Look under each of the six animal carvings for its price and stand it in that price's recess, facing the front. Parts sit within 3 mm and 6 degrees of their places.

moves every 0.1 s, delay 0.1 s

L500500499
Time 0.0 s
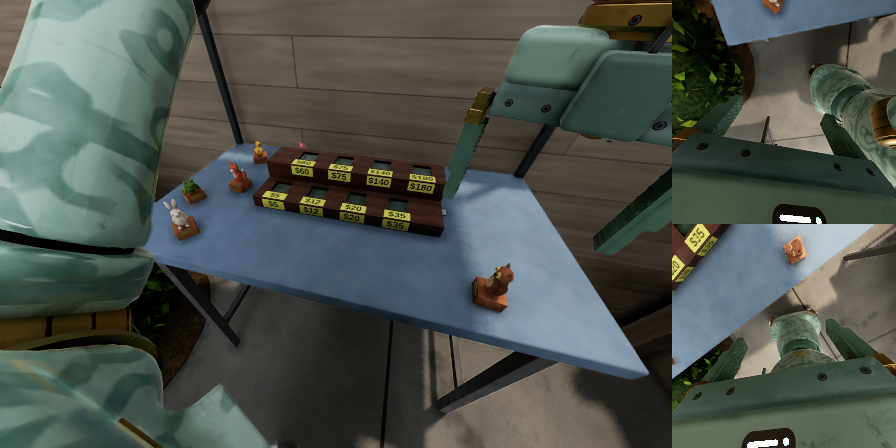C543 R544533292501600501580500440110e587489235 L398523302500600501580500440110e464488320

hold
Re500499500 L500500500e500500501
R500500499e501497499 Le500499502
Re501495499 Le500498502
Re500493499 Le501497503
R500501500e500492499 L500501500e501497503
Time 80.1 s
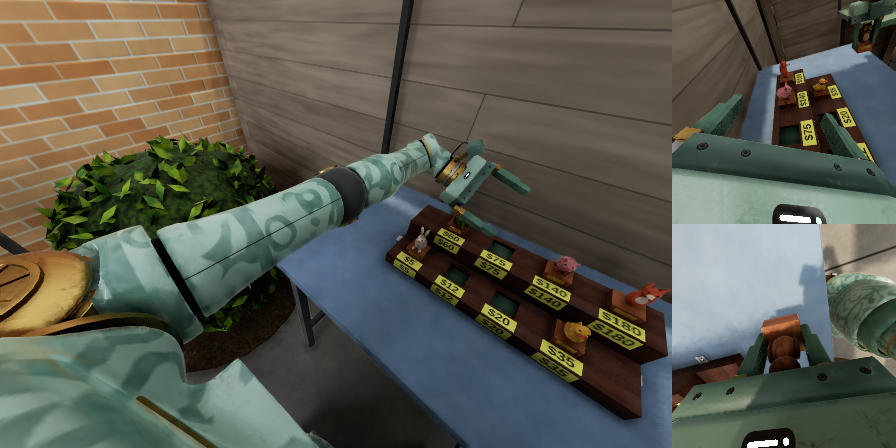C543 R612603234497600505427501431046e618544158 L593575343575530442435547441110e501551324

R496455556514477505500
R496455558516477504500
R496455558517477503500
R496456559517477502500
R497463559518478501500
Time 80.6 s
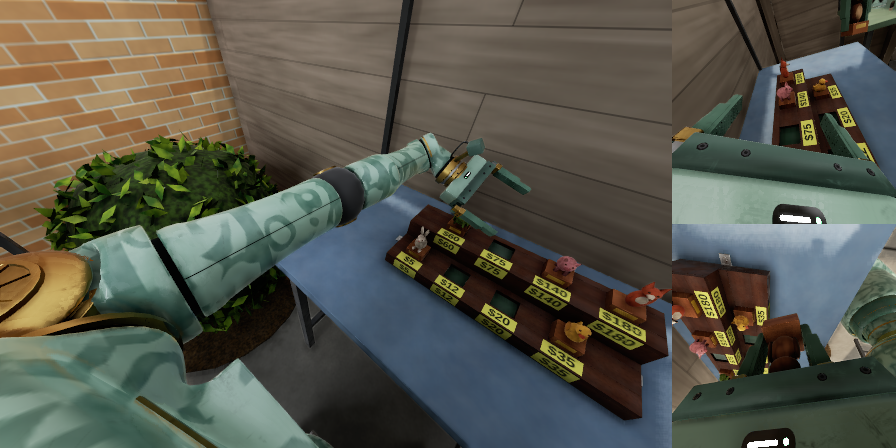C543 R610578264483595527461518410046e625545177 L593575343575531442435547441110e500551324

R497472559519478500500
R497482558520479498500
R497490557521481498500
R497496551519483498500
R498499542516486497500
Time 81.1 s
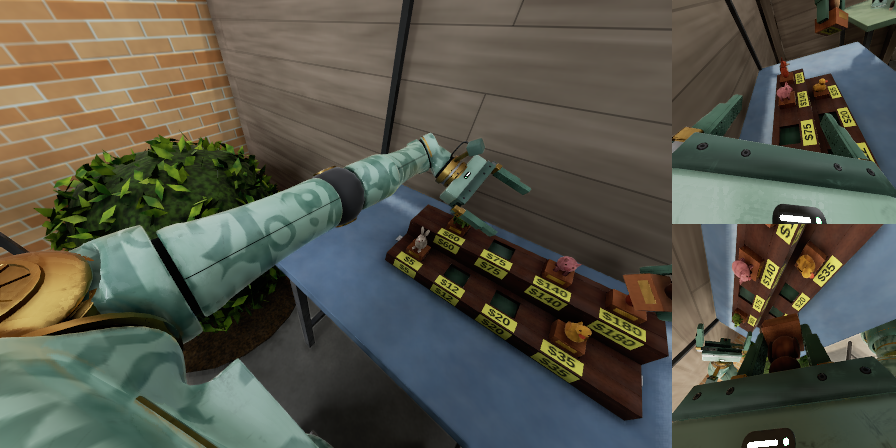C543 R608567295469582548498550413046e626547199 L593575343575531442435547441110e500551324

R499500527511492497500
R499501514506497499500
R500501505502499500500
R500500501
hold
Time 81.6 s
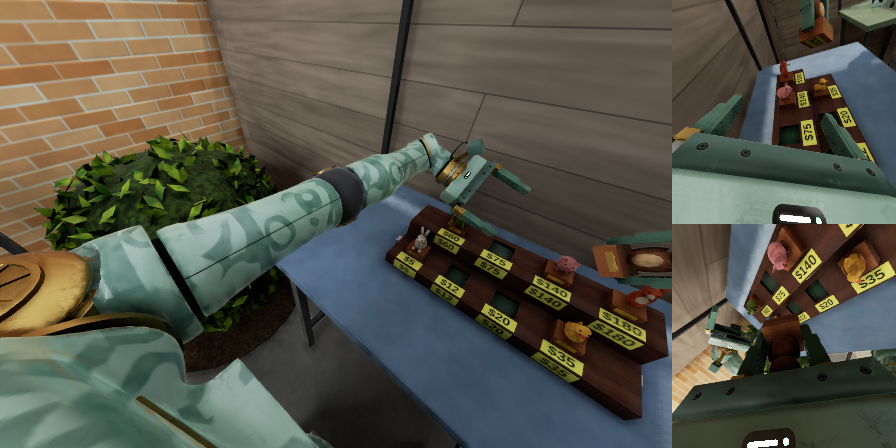C543 R608567306465576555509561421046e624550207 L593575343575530442435547441110e500551324

hold
hold
R498503500499498497500
R496507502497496493500
R490519506491490486500
R485532510486483479500
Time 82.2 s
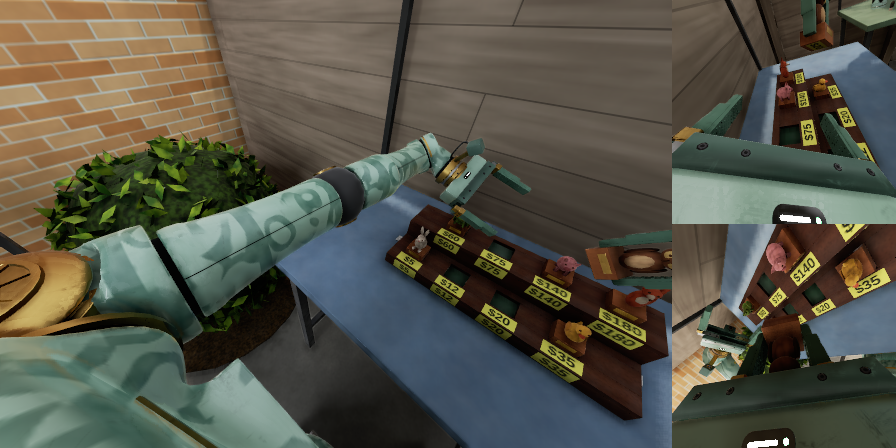C543 R606571307470583547522554419046e623548212 L593575343575531442435547441110e500551324

R482542512481478475500
R482547512479476475500
R483548511479476479500
R486546509481480483500
R491542506488487490500
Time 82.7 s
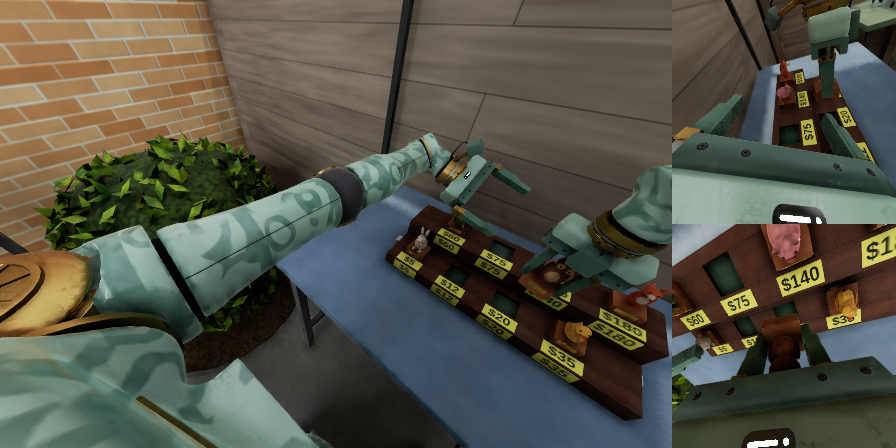C543 R598594312494599509566511425046e615541233 L593575343575530442435547441110e500551324

R496537502495494495500
R499525500499498499500
R499513499
R499504500500500500500
hold
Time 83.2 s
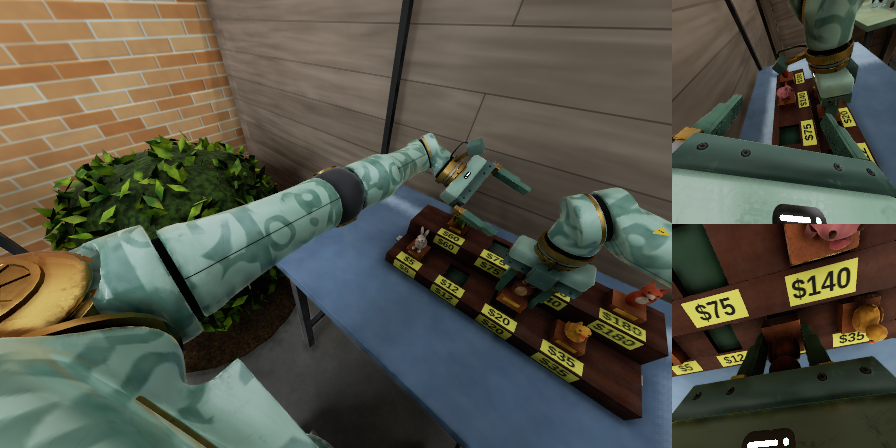C543 R596608314500600500572500431046e608546242 L593575343575530442435547441110e500551324

hold
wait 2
R499501499
R498503498
R498504497
R499504498
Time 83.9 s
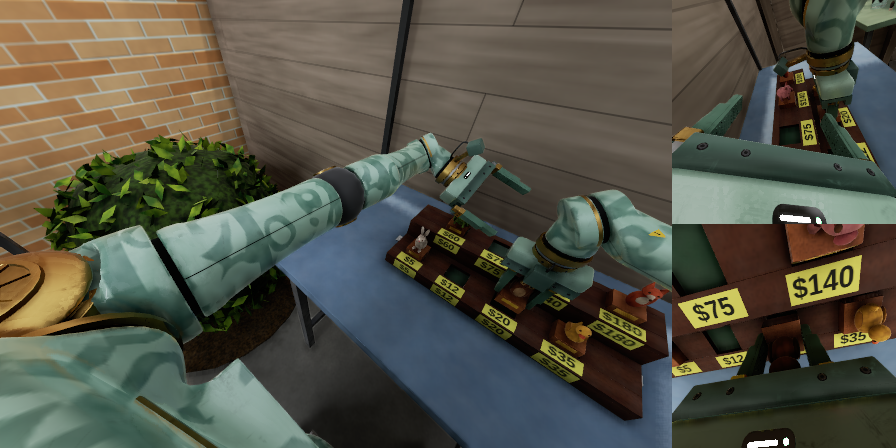C543 R595609313500600500572500431046e608546242 L593575343575530442435547441110e500551324

R500504499
R500504500
R499504500
R499504499
R500505499
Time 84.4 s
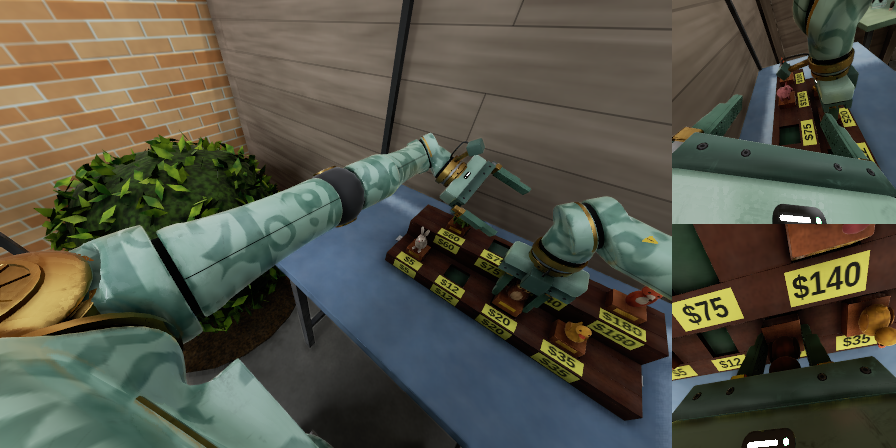C543 R595611313500600500572500431046e608548242 L593575343575530442435547441110e500551324

R500505499
R499504500
R499504500
R500503500
hold
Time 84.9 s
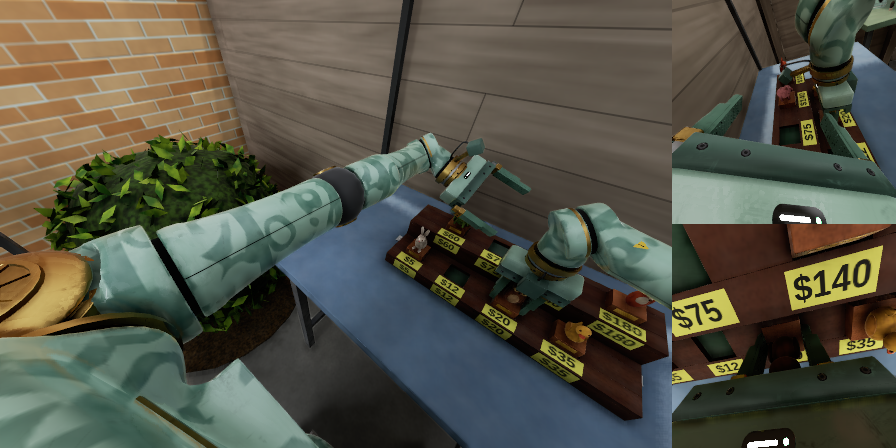C543 R595614313500600500572500431046e608549242 L593575343575530442435547441110e500551324

hold
R500500500
hold
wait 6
R500499500500500500526
hold
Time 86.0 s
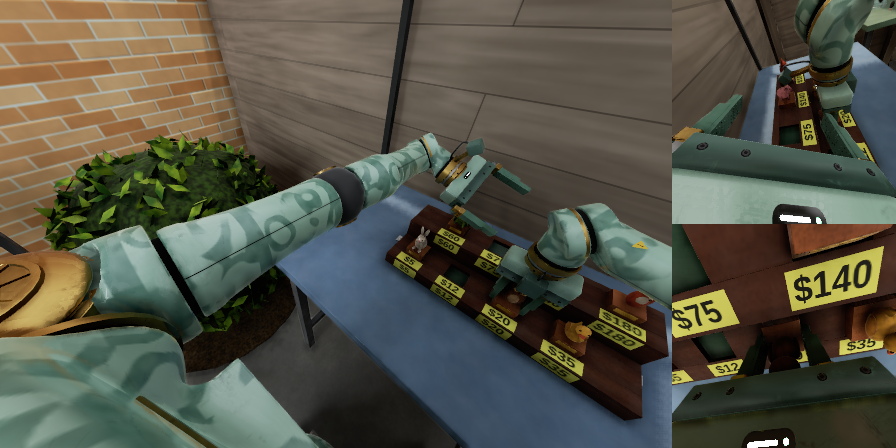C543 R595614313500600500572499431046e607549242 L593575343575530442435547441110e500551324

hold
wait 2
R499498499
R499496499
R498485498
R496471495
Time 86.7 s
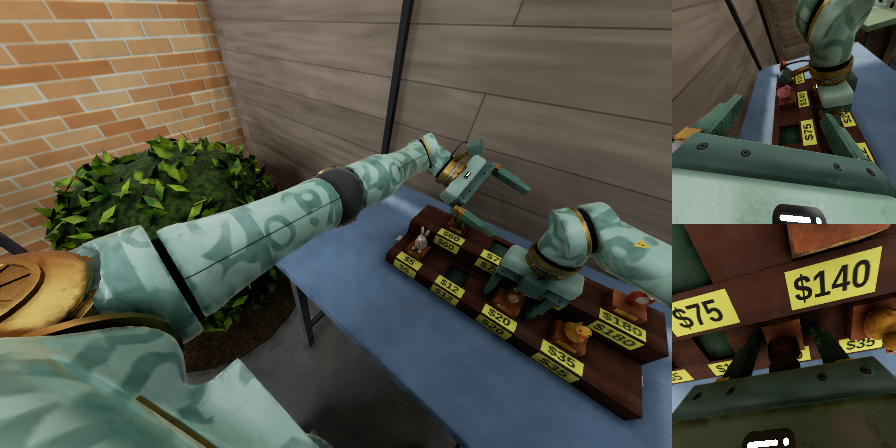C543 R595613313500600500572499431072e608549242 L593575343575530442435547441110e500551324

R490459489
R482453482
R477454477500500500500
R476457476
R480468481
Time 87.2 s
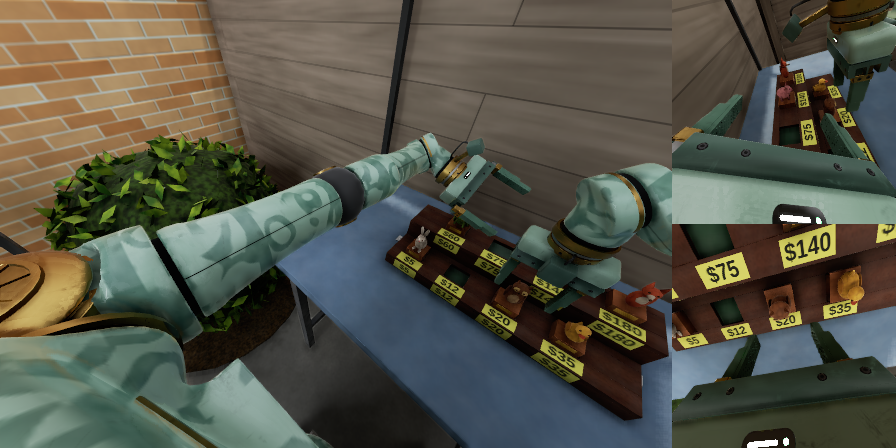C543 R589593306501600501572500431072e612537238 L593575343575530441435547441110e500551324

R487481488
R494492494
R498497497
R499499499
hold
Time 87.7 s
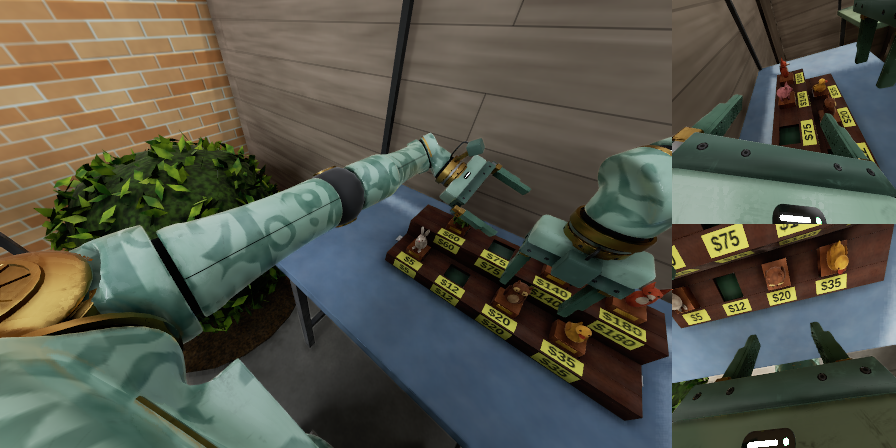C543 R583583301500600500572500431072e613531235 L593575343575530442435547441110e500551324

hold
hold
hold
hold
hold
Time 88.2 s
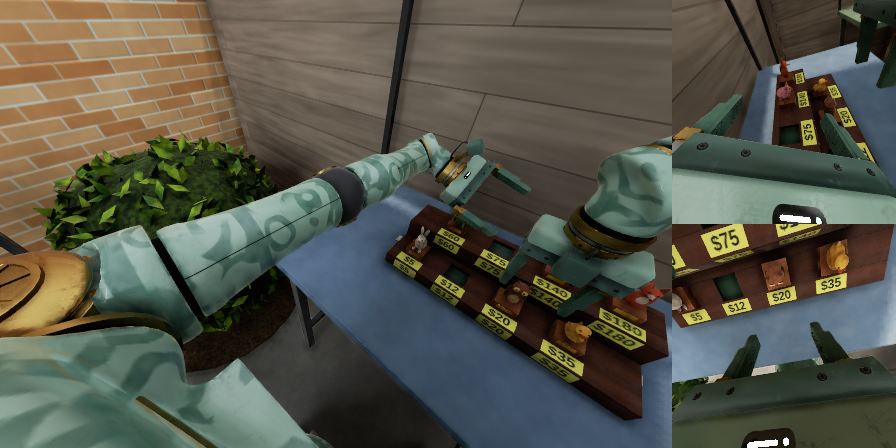C543 R583583301500600500572500431072e613531235 L593575343575530442435547441110e500551324

hold
hold
hold
hold
hold
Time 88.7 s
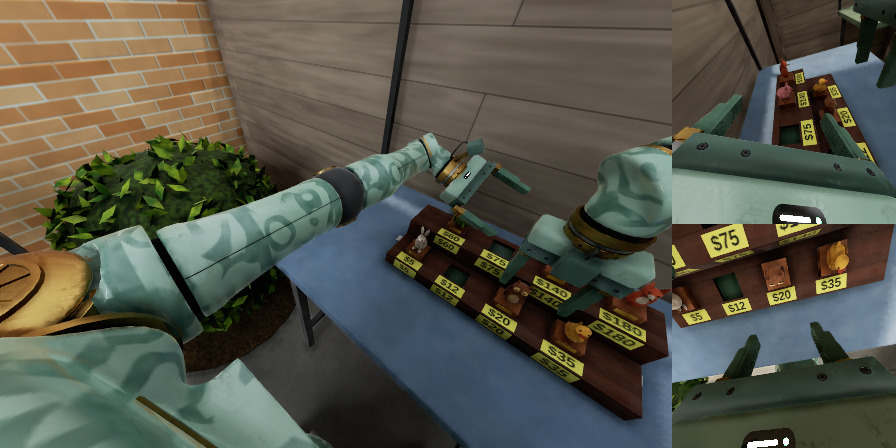C543 R583583301500600500572500431072e613531235 L593575343575530442435547441110e500551324

done
